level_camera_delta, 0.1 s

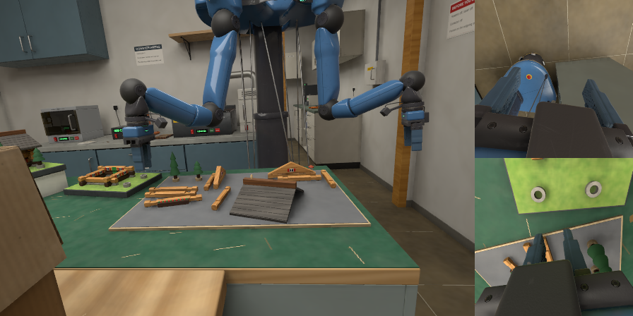R -308 184 762, -3 100 -2, 19 2 98, 29. L 622 214 901, 6 100 -6, -36 -4 -93, 94. Base. Camera 271, -2 23 97, 100 7 0

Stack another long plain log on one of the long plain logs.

R541505468502498498500 L500500500 B500500500
